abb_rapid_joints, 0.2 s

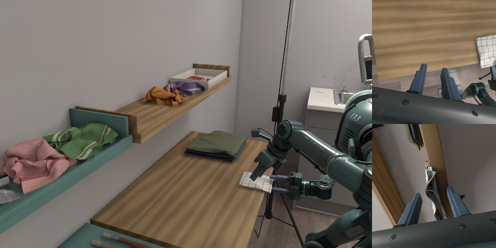R joints 17 22 -84 109 -67 -84 1, 381 -30 805, 100 0 -8, -8 0 -100, 49. L joints 128 83 -117 133 -94 71 31, 400 288 1001, 44 -16 -88, -34 -94 0, 28. Torso joints 355. Base. Camera 242 1232 1509, 38 -86 -33, -91 -41 1
T_ROB_R: MoveAbsJ [16.7,21.9,-84.4,108.8,-66.9,-84.2,0.9], vmax, fine, tool0;
T_ROB_R: g_MoveTo 48.6;
T_ROB_L: MoveAbsJ [127.5,83.4,-116.7,133.3,-94.1,70.6,31.3], vmax, fine, tool0;
T_ROB_L: g_MoveTo 28.0;
Set_torso [354.7];
Set_base [0.0,0.0,0.0];

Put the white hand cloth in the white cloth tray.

T_ROB_R: MoveAbsJ [16.9,20.6,-84.4,107.8,-66.8,-84.2,0.6], vmax, fine, tool0;
T_ROB_R: g_MoveTo 35.6;
